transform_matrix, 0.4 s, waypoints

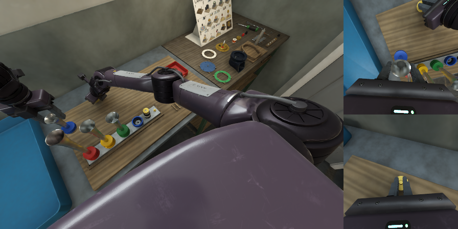R 730 82 40, 54 35 -77, 54 -84 0, 10. L 546 207 208, 0 0 -100, -25 -97 0, 51. Camera 114 -35 634, 41 -28 -87, -55 -83 0
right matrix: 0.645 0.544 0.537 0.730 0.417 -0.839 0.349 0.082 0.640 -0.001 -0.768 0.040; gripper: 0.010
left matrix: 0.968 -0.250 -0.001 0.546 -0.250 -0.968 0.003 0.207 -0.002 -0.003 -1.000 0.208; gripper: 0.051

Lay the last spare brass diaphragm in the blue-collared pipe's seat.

right matrix: 0.645 0.545 0.536 0.731 0.418 -0.839 0.350 0.082 0.640 -0.001 -0.768 0.139; gripper: 0.000
left matrix: 0.968 -0.250 0.000 0.546 -0.250 -0.968 0.003 0.206 -0.001 -0.003 -1.000 0.207; gripper: 0.041
